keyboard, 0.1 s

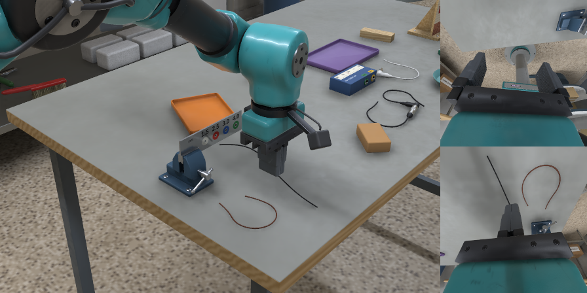R 78 489 750, 0 100 1, -69 1 -72, 0. L -211 301 946, 0 100 0, 48 0 -87, 94. Camera 1352, -1 52 86, 100 1 0

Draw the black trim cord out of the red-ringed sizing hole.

R> d4 f10 s2
